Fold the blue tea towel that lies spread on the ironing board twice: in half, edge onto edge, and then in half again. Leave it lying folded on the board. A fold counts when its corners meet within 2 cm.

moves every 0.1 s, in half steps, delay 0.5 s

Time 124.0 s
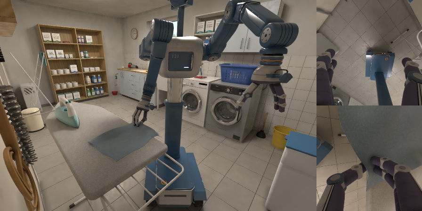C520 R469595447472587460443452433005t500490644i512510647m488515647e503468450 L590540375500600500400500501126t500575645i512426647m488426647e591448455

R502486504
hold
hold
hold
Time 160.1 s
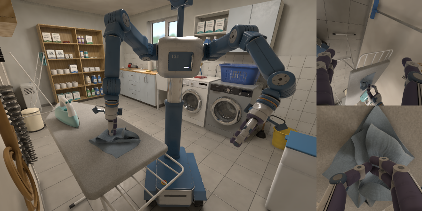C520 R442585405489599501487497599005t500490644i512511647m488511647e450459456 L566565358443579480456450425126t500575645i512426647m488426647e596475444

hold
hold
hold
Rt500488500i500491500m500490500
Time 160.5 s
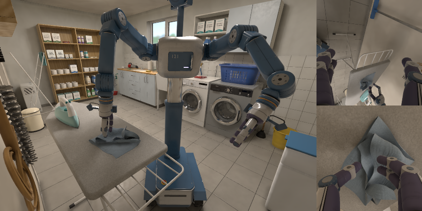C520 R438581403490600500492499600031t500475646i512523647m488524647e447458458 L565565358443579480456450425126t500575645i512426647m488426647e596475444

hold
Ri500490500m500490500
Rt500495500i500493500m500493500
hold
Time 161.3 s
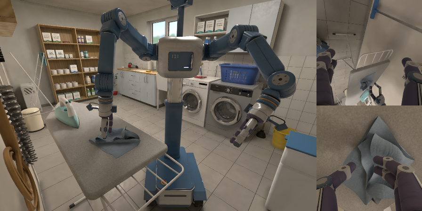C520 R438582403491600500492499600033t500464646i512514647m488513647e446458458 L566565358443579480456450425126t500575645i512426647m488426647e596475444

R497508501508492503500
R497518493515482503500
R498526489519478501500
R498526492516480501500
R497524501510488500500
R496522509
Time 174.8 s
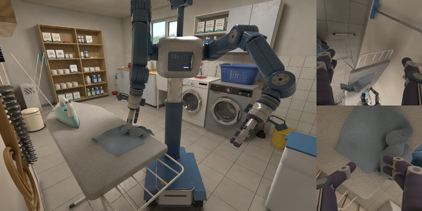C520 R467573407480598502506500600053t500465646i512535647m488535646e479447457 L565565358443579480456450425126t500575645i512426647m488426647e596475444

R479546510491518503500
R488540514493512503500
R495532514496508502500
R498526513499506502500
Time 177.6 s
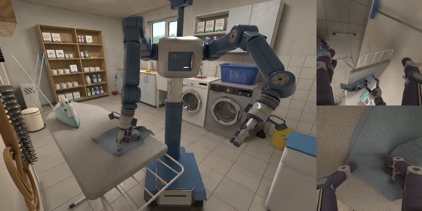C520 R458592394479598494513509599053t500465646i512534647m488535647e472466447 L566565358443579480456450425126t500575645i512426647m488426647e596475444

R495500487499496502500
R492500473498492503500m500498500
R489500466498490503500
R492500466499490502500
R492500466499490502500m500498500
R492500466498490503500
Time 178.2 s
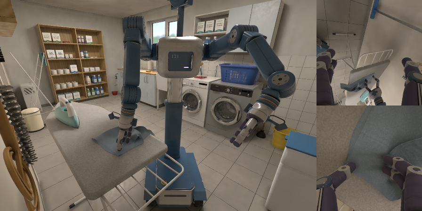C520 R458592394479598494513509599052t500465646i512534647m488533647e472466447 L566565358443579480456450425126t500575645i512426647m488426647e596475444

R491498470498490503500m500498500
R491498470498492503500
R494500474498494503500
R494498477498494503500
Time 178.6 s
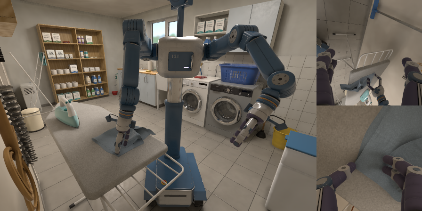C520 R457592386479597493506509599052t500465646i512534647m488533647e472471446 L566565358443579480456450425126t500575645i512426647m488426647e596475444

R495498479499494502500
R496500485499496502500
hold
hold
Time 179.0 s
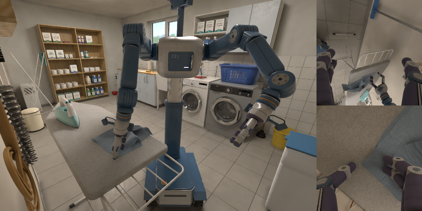C520 R456592379478597491500509600052t500465646i512534647m488534647e472475445 L566565358443579480456450425126t500575645i512426647m488426647e596475444

Rm500498500
hold
R498498503
hold
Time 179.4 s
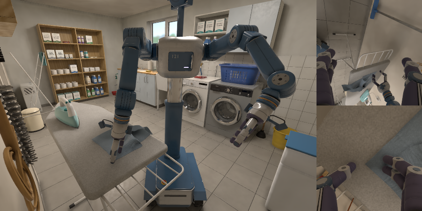C520 R455592375477597491496509600052t500465646i512534647m488534647e472478444 L566565358443579480456450425126t500575645i512426647m488426647e596475444

R496498502502500501500m500498499
R496492499504500501500m500499499
R494494498507500500500
R491500499m500501501
R493514510506500502500m500502501
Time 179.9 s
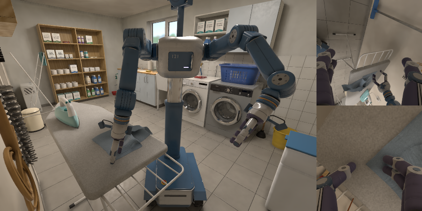C520 R455592374477597490496509599052t500465646i512534647m488534647e472478444 L566565358443579480456450425126t500575645i512426647m488426647e596475444

R496526519
R500528529
R500520532506500499500
hold
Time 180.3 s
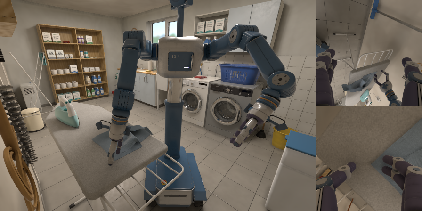C520 R454590370477597492496507600052t500465646i512534647m488533646e472482443 L566565358443579480456450425126t500575645i512426647m488426647e596475444

R501516534
Rm500499500
R503514538
R504510544504500501500
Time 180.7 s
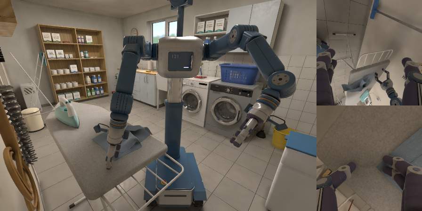C520 R453592368477597492495507600053t500465646i512534647m488535647e472486443 L566565358443579480456450425126t500575645i512426647m488426647e596475444

R505508547502500501500m500499500
R505504547
R505502539502502501500m500502501
Rm500503501
Rm500503501
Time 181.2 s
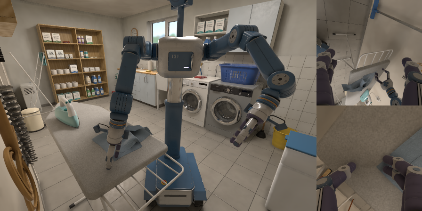C520 R454592369477597492495507600052t500465646i512534647m488534646e472484443 L566565358443579480456450425126t500575645i512426647m488426647e596475444

Rm500504500
hold
R499496519
R500480522500500500500m500505501
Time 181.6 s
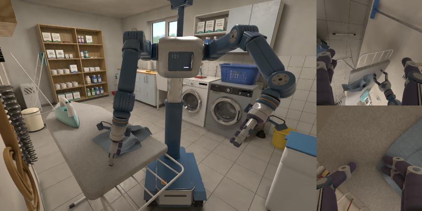C520 R455592373477597491496508600051t500465646i512534647m488532646e472480444 L566565358443579480456450425126t500575645i512426647m488426647e596475444

R500468522
R500464524499500502500m500500501
R500474524m500498500
R500486514
R498494506
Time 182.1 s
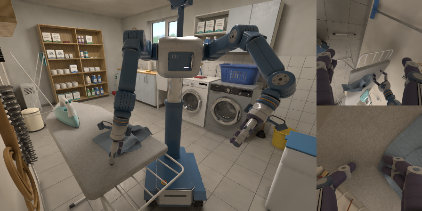C520 R455592374477597492496507600053t500465646i512534647m488534646e472478444 L566565358443579480456450425126t500575645i512426647m488426647e596475444

hold
hold
R506466526504492498500t500505500i500495500m500495500
R515438549507484497500
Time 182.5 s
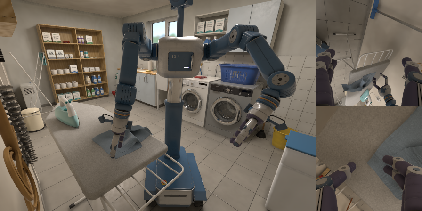C520 R455586378477597491495508600053t500465646i512534647m488535647e472471446 L566565358443579480456450425126t500575645i512426647m488426647e596475444

R512434571508474496500t500505500i500495500m500494500
R505450585511468495500t500503499i500497499m500497499
R496462591512466496500t500509498i500493498m500493498
R493468592514466497500t500503499i500497499m500497499
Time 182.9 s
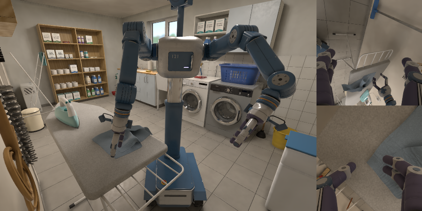C520 R455586378477597492495507600053t500465646i512534647m488535647e472469446 L565565358443579480456450425126t500575645i512426647m488426647e596475444

R495476593513464499500t500506499i500495499m500495499
R498486595512464501500t500497501i500502501m500502501
R497494593510464500500
R497496590509466501500t500496501
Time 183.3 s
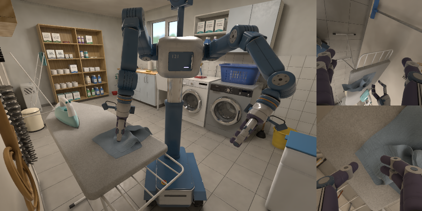C520 R458574392482598493476502597041t500470645i512529647m488529647e469452454 L566565358443579480456450425126t500575645i512426647m488426647e596475444

R494498559506478502500
R495500525
hold
R497500505
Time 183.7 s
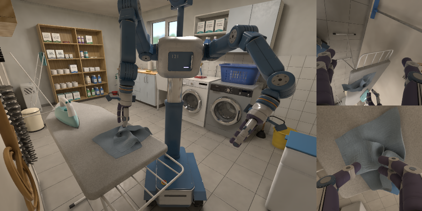C520 R458570410484599497452495587034t500474645i512526646m488526646e464442462 L565565358443579480456450425126t500575645i512426647m488426647e596475444

R495500507502498501500
R498508511502490501500
R500516510499480502500
R503522509499474502500
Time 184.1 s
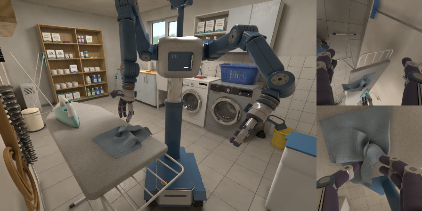C520 R458570419485599498440492580039t500472645i512527647m488528647e462440464 L565565358443579480456450425126t500575645i512426647m488426647e596475444

R504522508500472500500
R503522509500470500500
R502524511500472500500
R504526512500472500500
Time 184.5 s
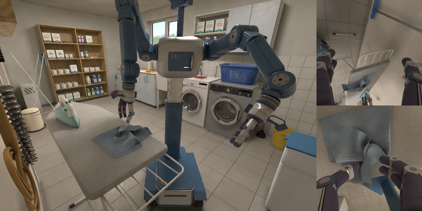C520 R458571420484599498437491577039t500471645i512527647m488528647e463441463 L566565358443579480456450425126t500575645i512426647m488426647e596475444

R504530512500474500500
R502532511499478502500
R499532512499484502500
R499530512500488500500
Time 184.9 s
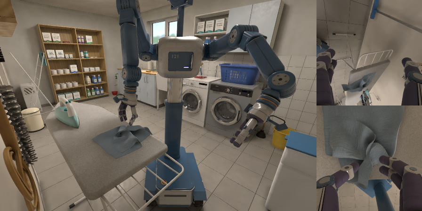C520 R460576420485599495422492562039t500471645i512527647m488528647e464444461 L566565358443579480456450425126t500575645i512426647m488426647e596475444

R498526513500490500500
R497516512
R495506514497498501500
hold
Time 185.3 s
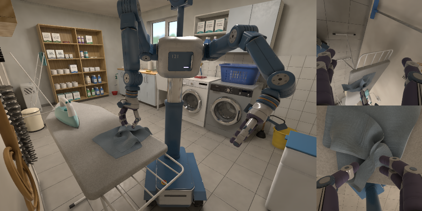C520 R462582420486599493413491548039t500471645i512527647m488528647e466448457 L566565358443579480456450425126t500575645i512426647m488426647e596475444

hold
hold
Rt500512501i500492502m500491501
Rt500515499i500493502m500493502
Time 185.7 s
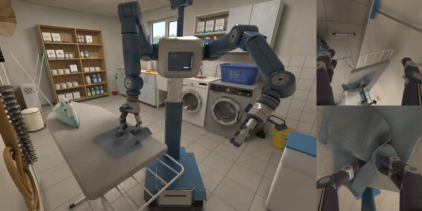C520 R462586420487599493410491543039t500471645i512527647m488528647e467451455 L565565358443579480456450425126t500575645i512426647m488426647e596475444

Rt500515499i500492502m500492502
Rt500517497i500489500m500490500
Rt500514497i500488499m500488499
Ri500489498m500489498
hold
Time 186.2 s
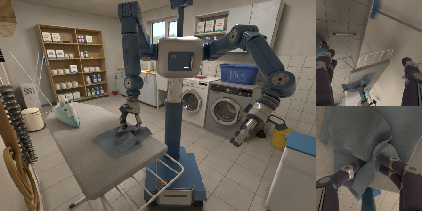C520 R462586420487599492410492543032t500476646i512525648m488525647e466450455 L566565358443579480456450425126t500575645i512426647m488426647e596475444

hold
Rm500496499
hold
hold
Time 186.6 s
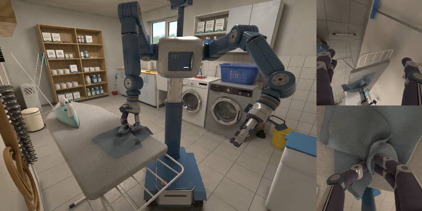C520 R462586420487599492410492543002t500495643i512513648m488514648e466450455 L566565358443579480456450425126t500575645i512426647m488426647e596475444

R479482510502492501500
R464464507503484499500
R454460507503478499500
R448466506503476499500
R443474502503474499500
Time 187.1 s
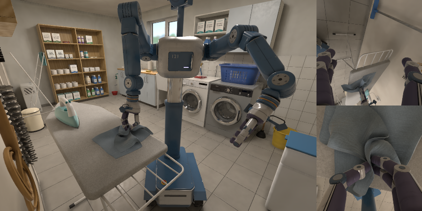C520 R462586420487599492410492543000t500496643i512512648m488511648e466450455 L566565358443579480456450425126t500575645i512426647m488426647e596475444

R440480500504474501500
R440486500504472501500
R440490500504472501500
R438498499504472501500
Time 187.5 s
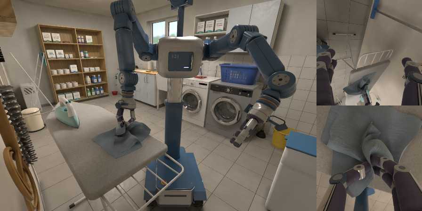C520 R455579419490599492405492529000t500496643i512512648m488511648e454446462 L565565358443579480456450425126t500575645i512426647m488426647e596475444

R438506499504474501500
R438510499504474501500
R442510499503476502500
R462504506502484501500
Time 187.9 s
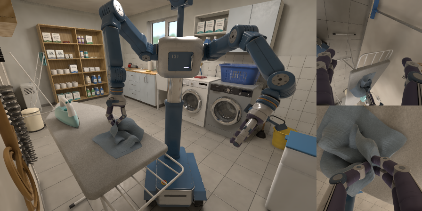C520 R444576416493599493401493510000t500496643i512512648m488511648e439448468 L566565358443579480456450425126t500575645i512426647m488426647e596475444

hold
R497496512501500503500
hold
hold
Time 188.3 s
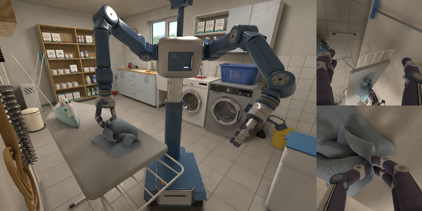C520 R432578414494600495401494491000t500496643i512512648m488511648e430454471 L565565358443579480456450425126t500575645i512426647m488426647e596475444

hold
hold
hold
hold
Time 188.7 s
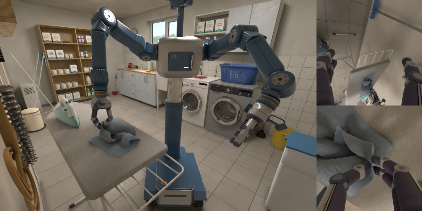C520 R430578414494600495401493488000t500496643i512512648m488511648e430455471 L566565358443579480456450425126t500575645i512426647m488426647e596475444

hold
hold
hold
hold
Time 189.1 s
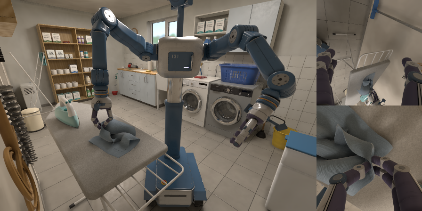C520 R430579413494600495401493488000t500496643i512512648m488511648e430455471 L565565358443579480456450425126t500575645i512426647m488426647e596475444

hold
hold
R497496512
hold
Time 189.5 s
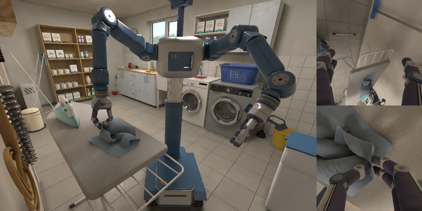C520 R430579413494600495401493488000t500496643i512512648m488511648e430455471 L566565358443579480456450425126t500575645i512426647m488426647e596475444

hold
hold
R486504510500498500500
R477512509501494498500
R471518507503492499500
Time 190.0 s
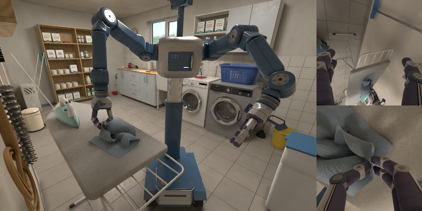C520 R431578413494600495401493488000t500496643i512512648m488511648e430455471 L566565358443579480456450425126t500575645i512426647m488426647e596475444

R471518507503492499500
R472516505502492501500
R472516505502492501500
R473514504503490502500
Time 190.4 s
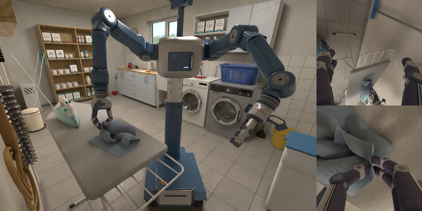C520 R429579413494600495401494487000t500496643i512512648m488511648e429457471 L566565358443579480456450425126t500575645i512426647m488426647e596475444

R473514504504490501500
R473516504504490501500
R473514504504490501500
R481508506
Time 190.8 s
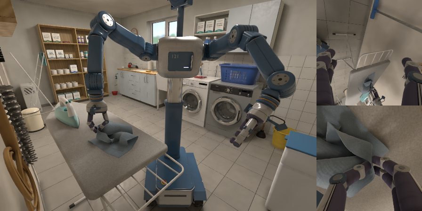C520 R424584412495600496402495481000t500496643i512511648m488511648e428461469 L565565358443579480456450425126t500575645i512426647m488426647e596475444

R492500509
hold
hold
hold
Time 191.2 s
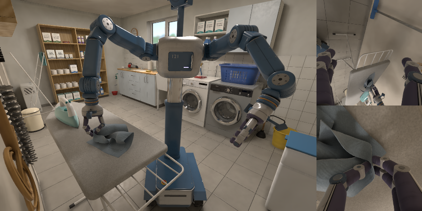C520 R419588410496600498404496473000t500496643i512511648m488511648e428465466 L566565358443579480456450425126t500575645i512426647m488426647e596475444

hold
hold
hold
hold
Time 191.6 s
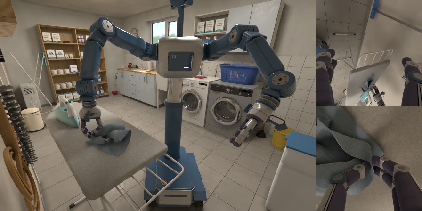C520 R418589410496600499404496471000t500496643i512511648m488511648e428466466 L566565358443579480456450425126t500575645i512426647m488426647e596475444

hold
hold
hold
hold
hold
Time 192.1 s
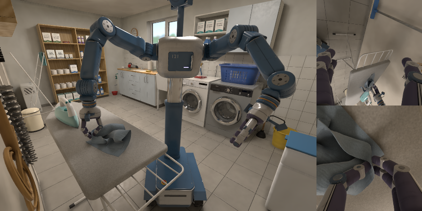C520 R418589410496600499404496471000t500496643i512511648m488511648e428466466 L566565358443579480456450425126t500575645i512426647m488426647e596475444

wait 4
Rt500492503i500507499m500507499
Rt500492502i500508499m500508499
Ri500511501m500510501
Ri500513502m500513502
Ri500513501m500513501
Ri500512500m500512500
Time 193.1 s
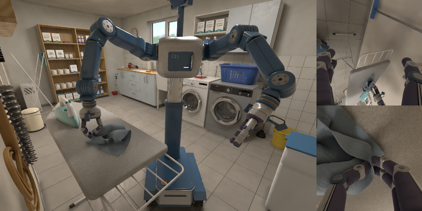C520 R418589410496600499404496471000t500495643i512512648m488512648e428466466 L566565358443579480456450425126t500575645i512426647m488426647e596475444

Ri500512500m500512500
Ri500513499m500512499
Ri500513499m500512499
Ri500512498m500512498
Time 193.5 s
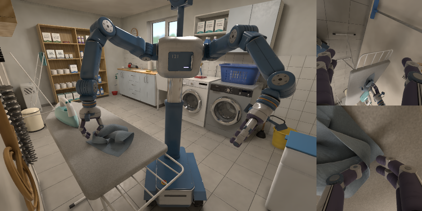C520 R418589410496600499404496471021t500488645i512526649m488525649e428466466 L566565358443579480456450425126t500575645i512426647m488426647e596475444

Ri500509499m500510499
Ri500506499m500507499
R498490511
R503462509501508503500
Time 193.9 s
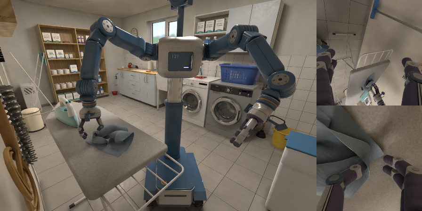C520 R418589410496600499404496471035t500488645i512540648m488539648e428466466 L566565358443579480456450425126t500575645i512426647m488426647e596475444

R510434507499516502500
R515422503497526501500
R517428504496532499500
R518436502494538501500
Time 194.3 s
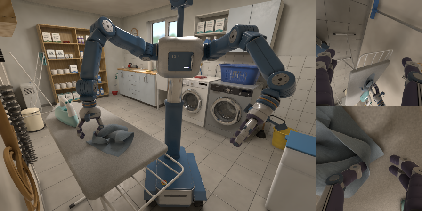C520 R418589410496600499404496471044t500488645i512549647m488548647e428466466 L566565358443579480456450425126t500575645i512426647m488426647e596475444

R516446501494538501500
R517458500494538501500
R518470498494538501500
R518476498496538502500
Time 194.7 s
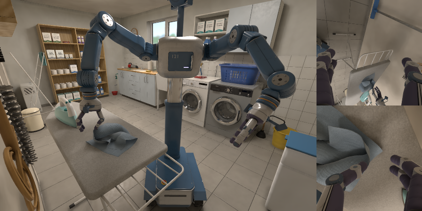C520 R422575409496600497401495487044t500488645i512549647m488549647e428457471 L566565358443579480456450425126t500575645i512426647m488426647e596475444

R517478500496538502500
R518480498494538501500
R516482498494536501500
R508486503496524502500
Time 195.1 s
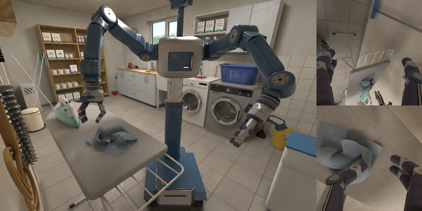C520 R426567406494600494401495514044t500488645i512549647m488549647e430451474 L565565358443579480456450425126t500575645i512426647m488426647e596475444

R502492508499510502500
hold
hold
hold
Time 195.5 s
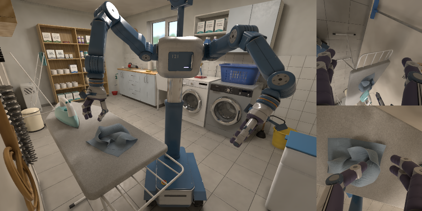C520 R430563404491599492408495539044t500488645i512549647m488549647e435448472 L566565358443579480456450425126t500575645i512426647m488426647e596475444

Rt500487500i500509500m500509500
Rt500481503i500510500m500511500
Rt500478504i500515498m500515498
Rt500478502i500513498m500513498
Rt500478500i500511498m500512498
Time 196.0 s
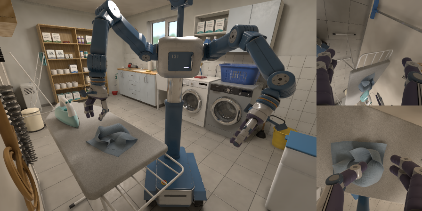C520 R431563403491599492410495543044t500488645i512549647m488549647e436447472 L565565358443579480456450425126t500575645i512426647m488426647e596475444

Rt500479499i500508499m500509499
Ri500507499m500507499
Rt500490500i500507499m500507499
Rt500493500i500507499m500507498
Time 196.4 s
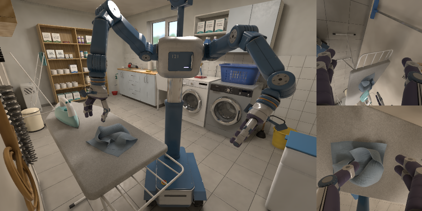C520 R431563403491599492410495543081t500465649i512563646m488563646e436447472 L566565358443579480456450425126t500575645i512426647m488426647e596475444

Rt500493500i500506499m500507498
Rt500492499i500506498m500507498
Rt500491499i500507498m500506498
R498498511500504500500t500490498i500507497m500506498
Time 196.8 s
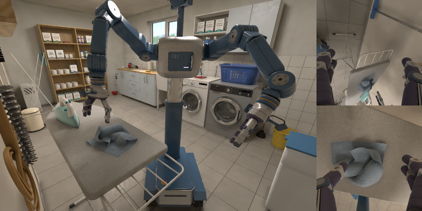C520 R431563403491599492410495543111t500445648i512573644m488574644e436447472 L566565358443579480456450425126t500575645i512426647m488426647e596475444

R508502520500516500500t500490498i500506498m500506498
R519508532497532501500t500490497i500506497m500506497
R525512539497540501500t500490497
R526512540497540501500
